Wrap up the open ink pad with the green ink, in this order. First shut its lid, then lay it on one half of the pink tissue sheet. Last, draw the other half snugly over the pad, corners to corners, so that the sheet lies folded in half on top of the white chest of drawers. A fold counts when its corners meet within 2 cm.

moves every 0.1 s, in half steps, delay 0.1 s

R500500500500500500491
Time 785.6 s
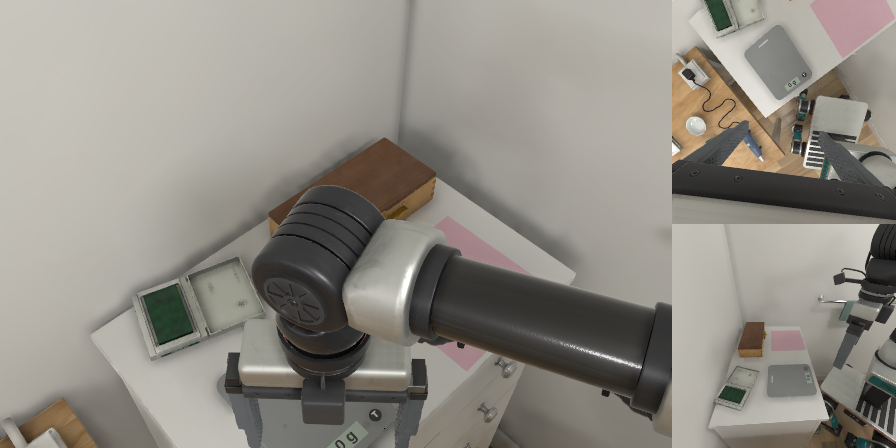C549 R499653313500600500600500496128e576577273

R495508516504498500500
R486522541510492503485
R475540578518486504500
R466558611526482506483
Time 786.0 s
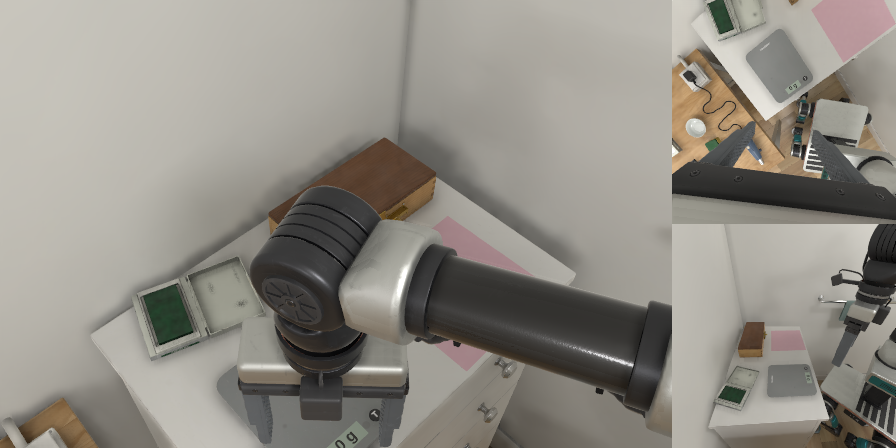C549 R497655316499600503600501498104e576577273

R457572637532478507500
R452578652533476507484
R449580660537474507500
R447580662537472507484
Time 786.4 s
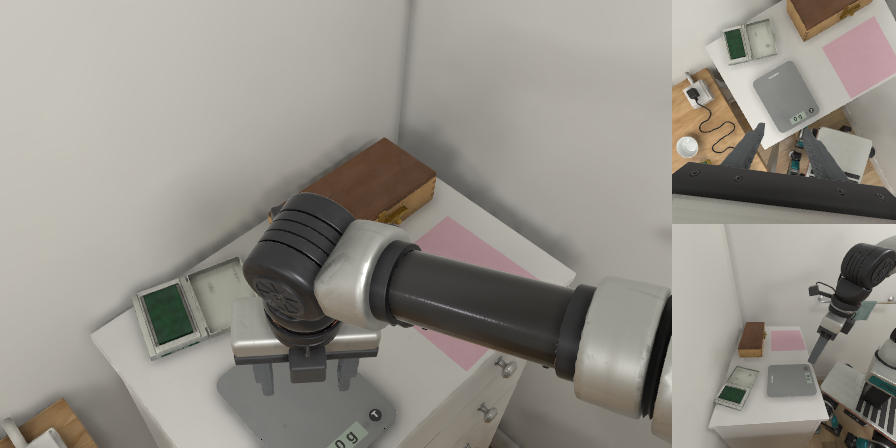C549 R491666337495598517599503510070e569579278

R447580662539472510500
R447580662539472510483
R447580662539472510500
R447582660539472510485
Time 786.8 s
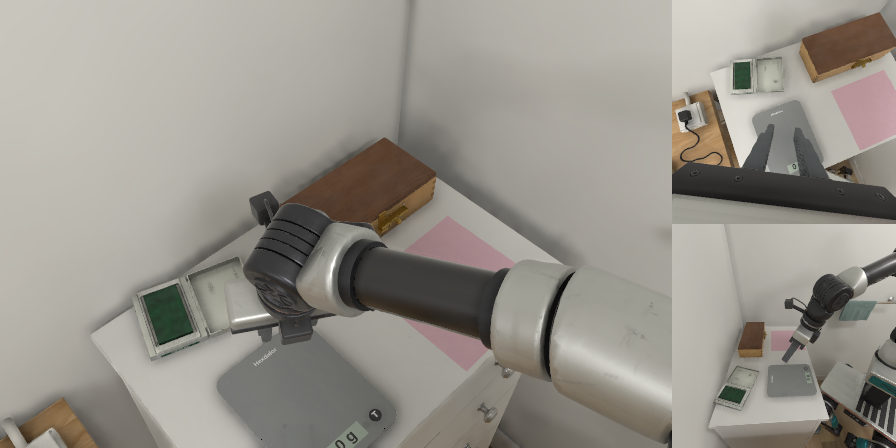C549 R483678362488593535597503525037e561584287

R446582654539472510500
R449582644537472509500
R452584626531478509500
R458584611520486506496
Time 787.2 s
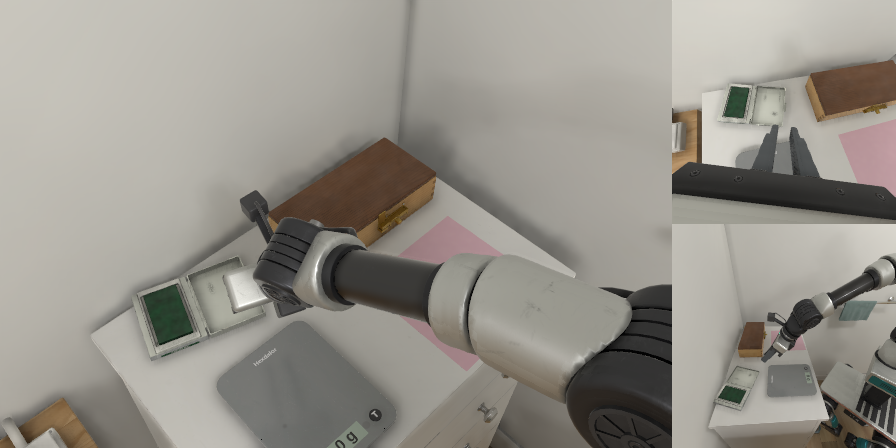C549 R475691385478584550592501539022e552592296

R464580589
R472572570
R480554546
R488534527
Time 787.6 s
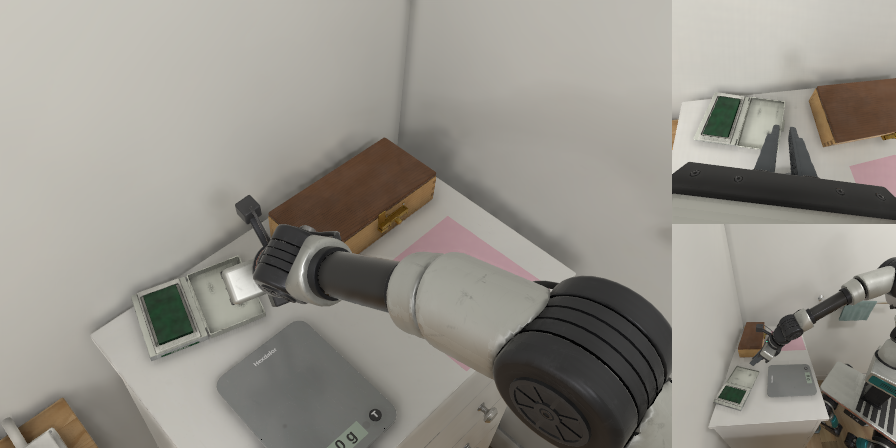C549 R470704399475581553590500543018e544603306

R495516514
hold
hold
hold
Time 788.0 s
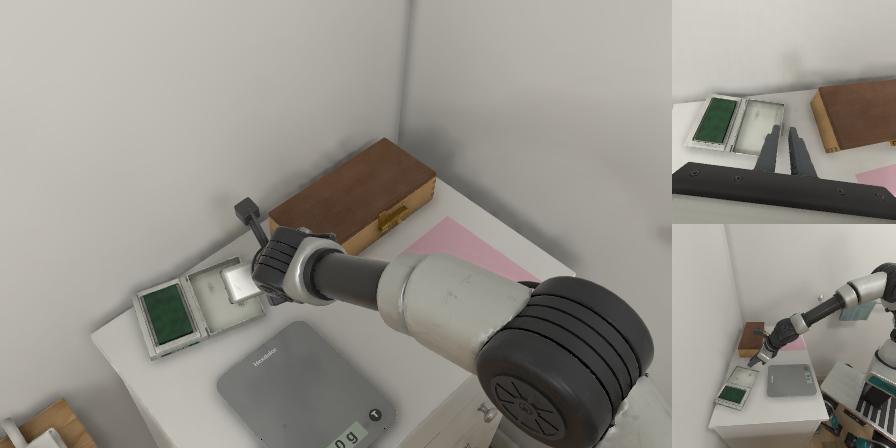C549 R469706401474580554590500543018e542607308

R498504500
R494514503
R489528507
R487536511
R487540511498502500500
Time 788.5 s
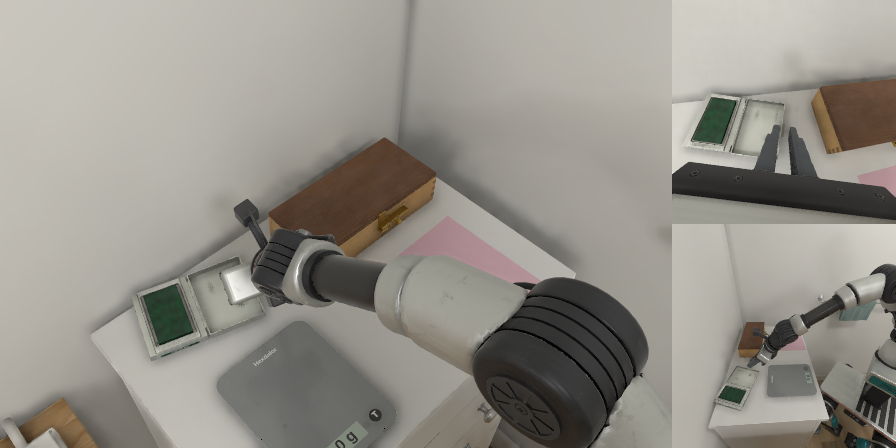C549 R468708402474580554590500543018e541608309

R491538507
R494534503
R498524502500500500500
R498512500500500500482
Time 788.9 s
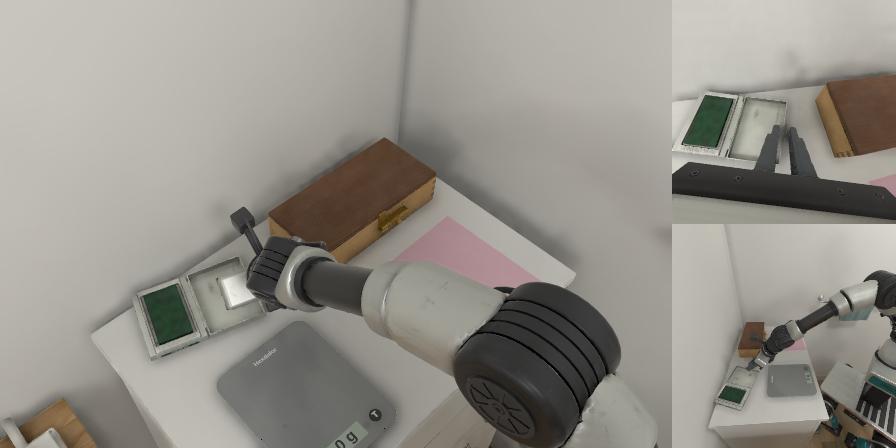C549 R467714403475581553591500542018e538612311

hold
hold
hold
R500500500502500498500
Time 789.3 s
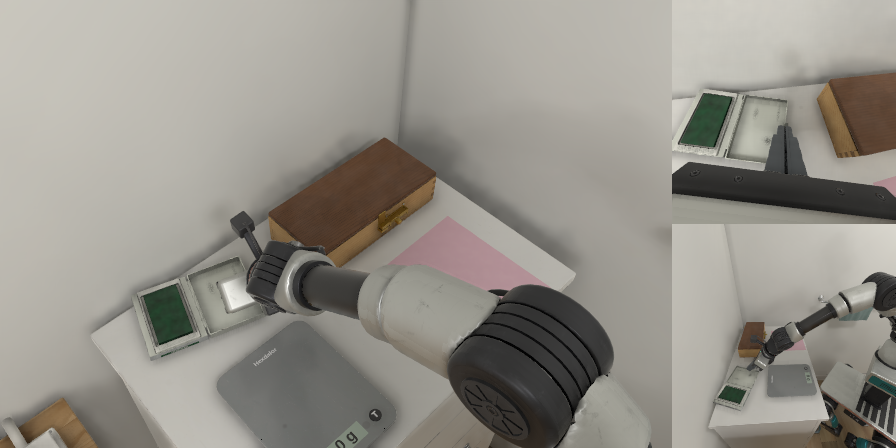C549 R466716403475581553591500542001e538613311

R498490500507498487500
R496476502515496471500
R490462501522494458500
R486452501527494448500
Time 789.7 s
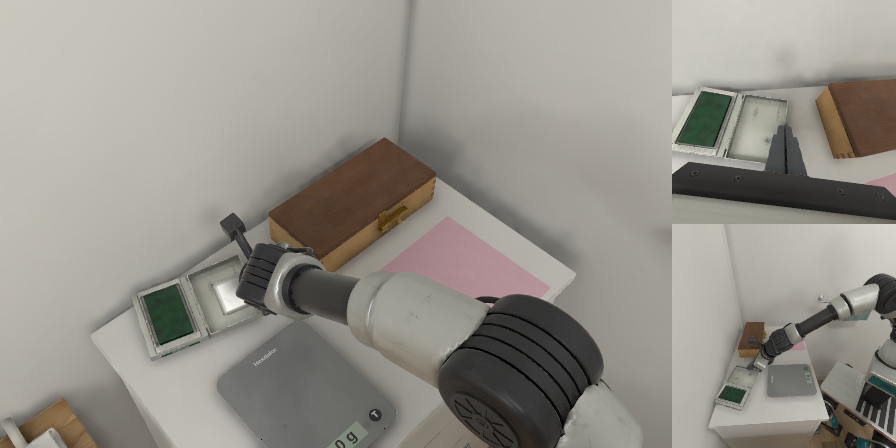C549 R466714403481580556590491543001e535614309

R482448500529492442500
R476446500532490441500
R472448497534488441500
R466450497535486441500
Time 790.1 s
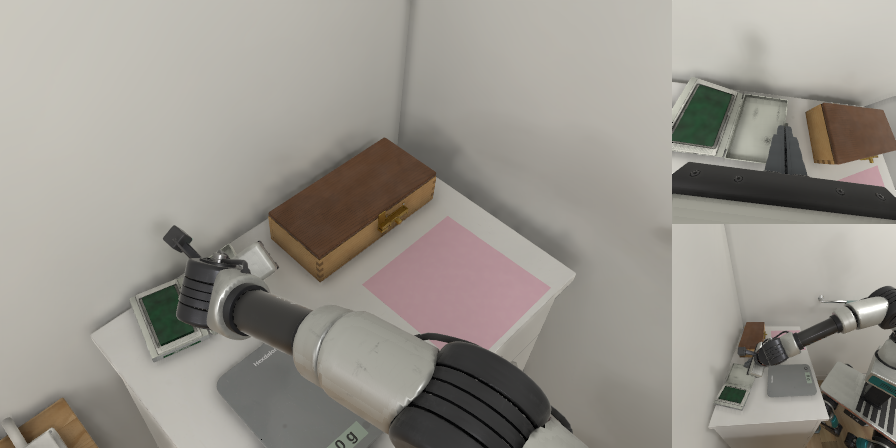C549 R463706403501574568580458544001e526621303

R462456495537484441500
R461460492539484443500
R459464488539484443500
R457466486541482446500
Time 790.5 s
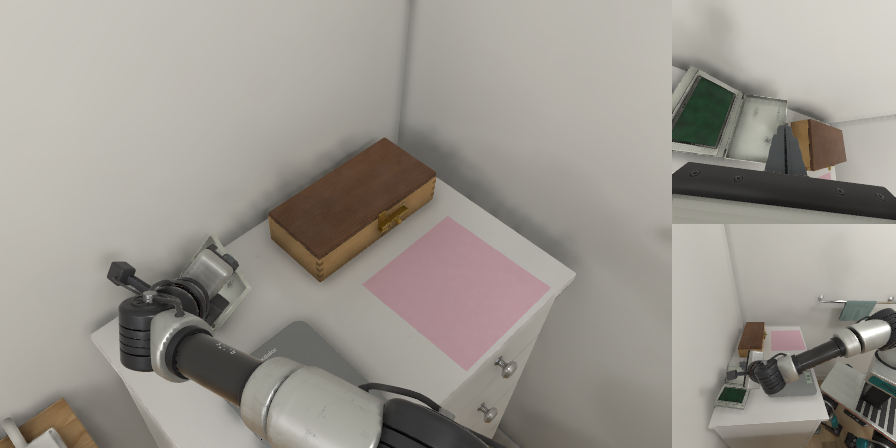C549 R458700403516556581558428538001e517633297

R453470482541480446500
R452474480543480448500
R452480478543480450500
R452486476545480452500
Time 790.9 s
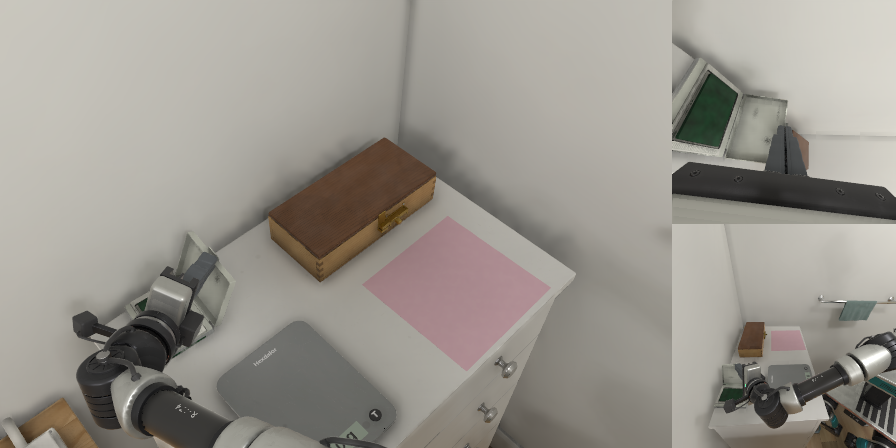C549 R451695400520532592531408525001e510647292

R460490476540480457500
R464492479533482465500
R477496484522488476500
R489498491513494487500
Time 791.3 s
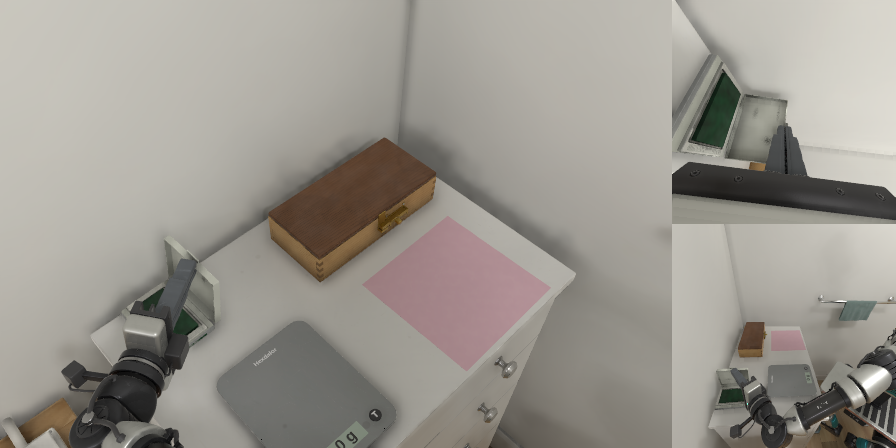C549 R445693397515509598508401508001e507658286

hold
hold
hold
R500500502500500500529
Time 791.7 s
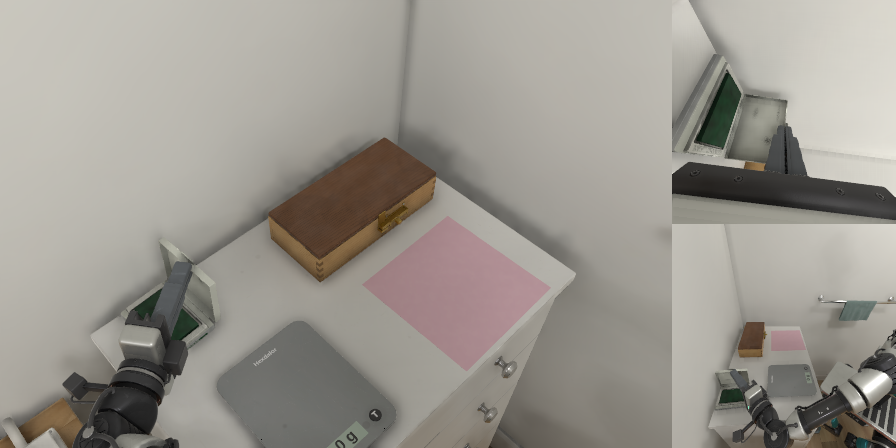C549 R444693396514504599504400504001e506661285

hold
hold
hold
R500500500498500502503
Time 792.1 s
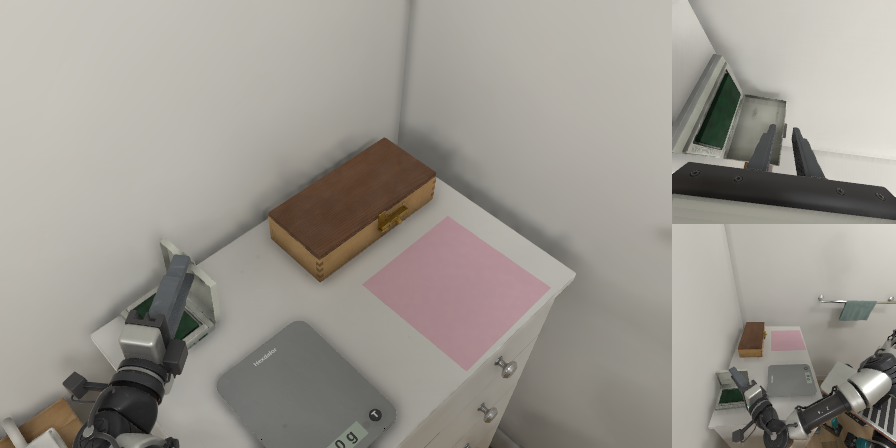C549 R444693396514504599504400504030e506661285

R500498500489500511500
R500496500476500522503
R500494500465500535500
R500494500454500544504
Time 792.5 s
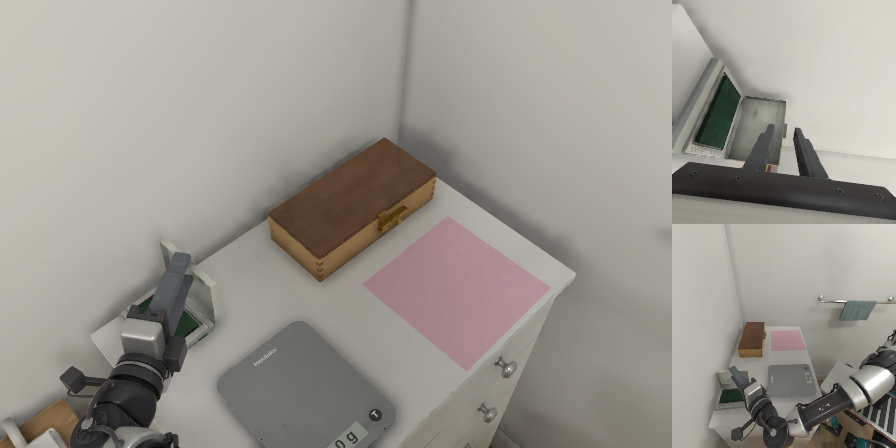C549 R444693396513512598510401510036e507658285

R498492498449500548500
R496492496447500549503
R498490496447500549500
R498490498447500551500
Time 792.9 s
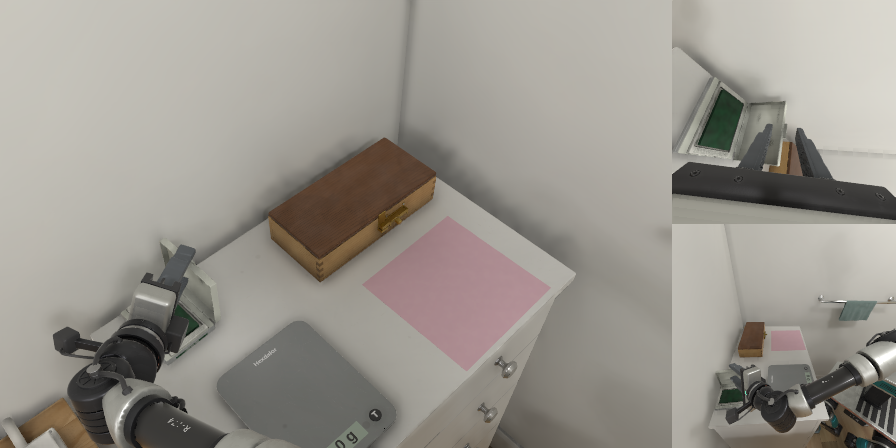C549 R444692396507539592534412535043e510641287

R502488500447500551500
R502488502447500551500
R504488502447500551500
R504488504447498549503
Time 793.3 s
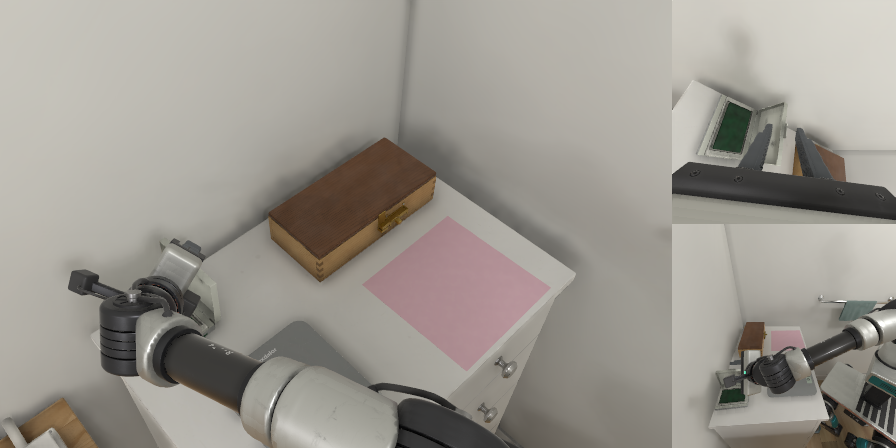C549 R444691396493563577555438556043e519625293

R504490504451498548500
R502494502454498546500
R502504502454500546500
R500512500452500546500
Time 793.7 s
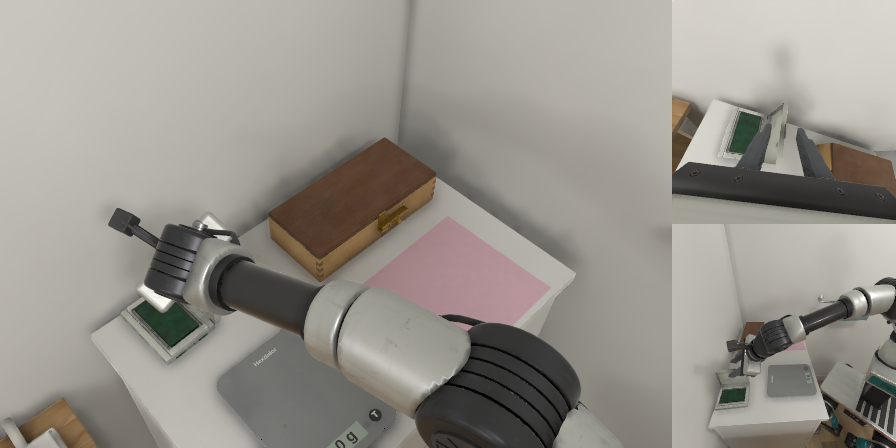C549 R445690397475577559567470568046e531615303

R494514495461500537500
R483514484471498528500
R472514473
R467518467
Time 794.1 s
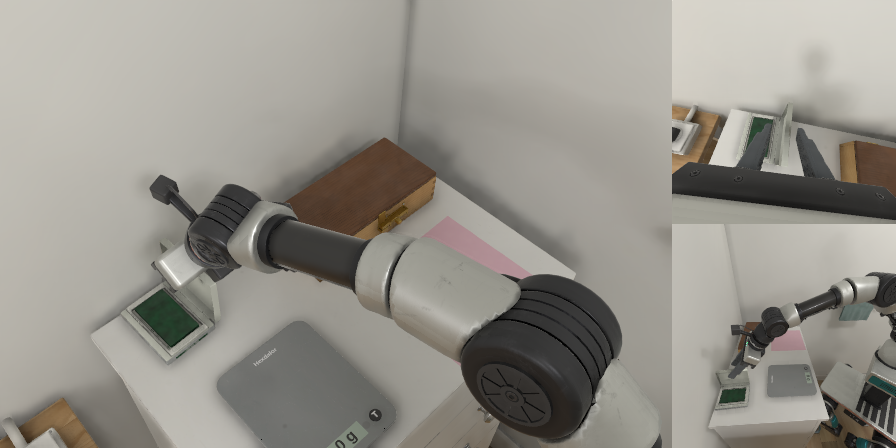C549 R443692396459581543570497571046e540613313

R463522463
R462524458498500502500
R460534456
R460542458
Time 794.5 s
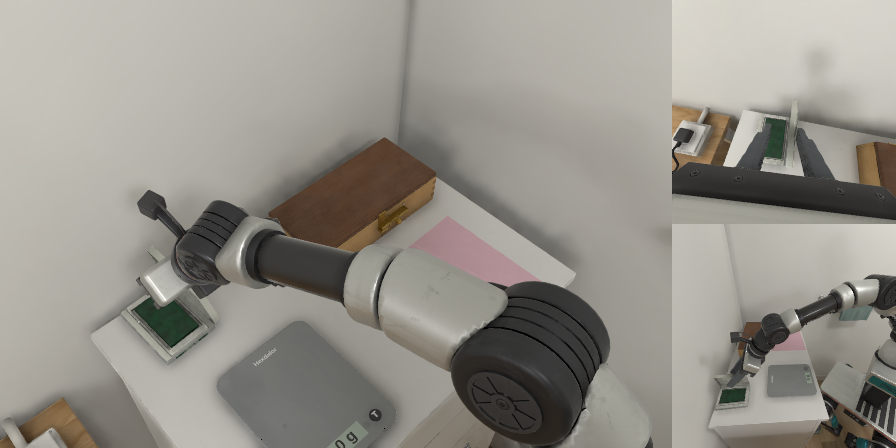C549 R438695390458581541570500572046e538614312

R460552458
R461558460
R467562465
R471560469
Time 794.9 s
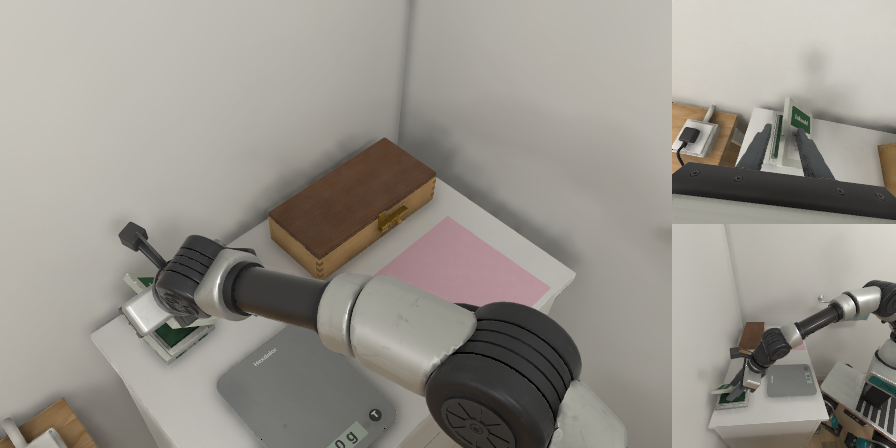C549 R432703384457581541570500572046e533617310

R480554478
R485544485
R493530491
R496518496
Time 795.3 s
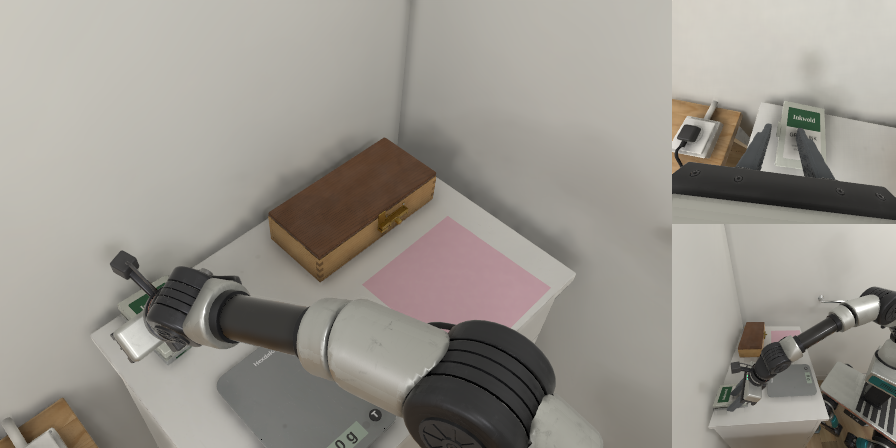C549 R428711380457581541570500572046e529621308

R498508498
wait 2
R500492500
R502480500
R512476503
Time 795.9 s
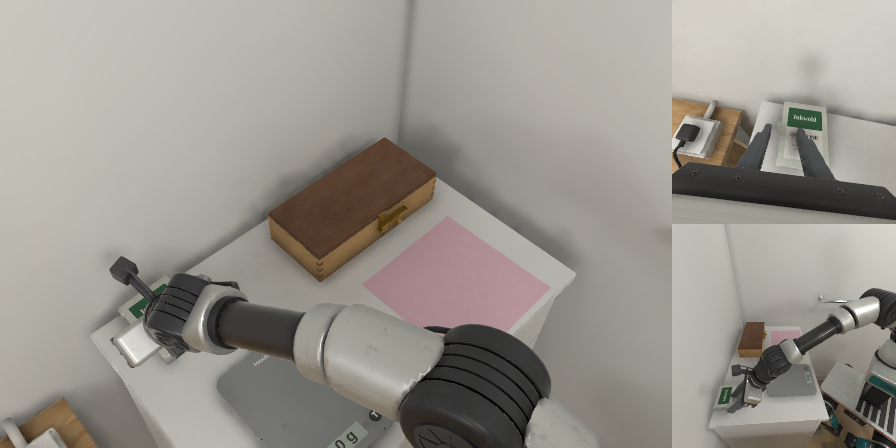C549 R428712380457580541570500572046e528622308

R527478509500500500540
R551490515500500500540
R566496520500500500540
R559498517500500500540
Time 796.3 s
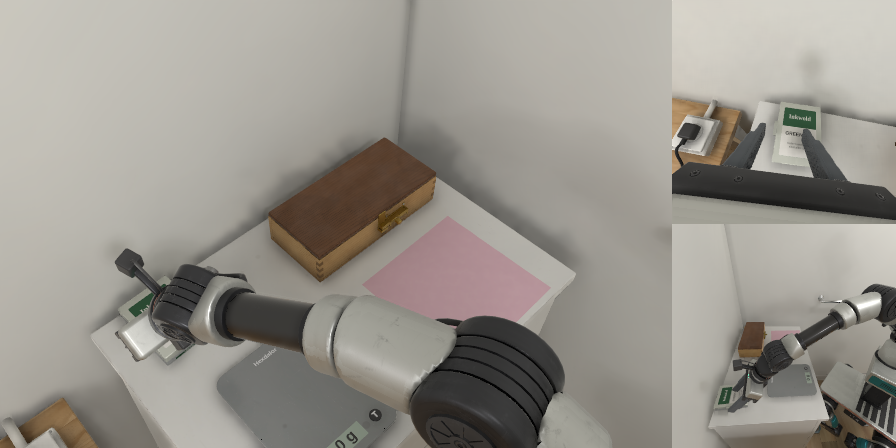C549 R431709381457581541570500572077e531619308

R537504511500500500533
R516522503
R506538501
R502546500
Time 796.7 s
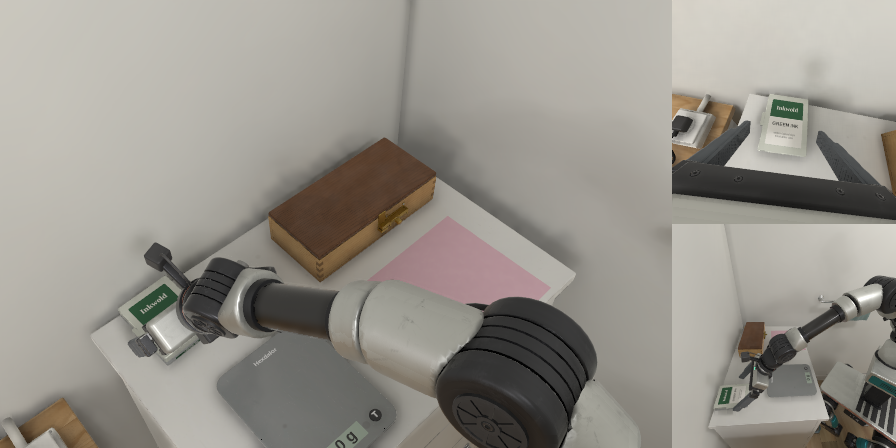C549 R439709383457580541570500572122e535614309

R500544500
R500530500
hold
R500506500
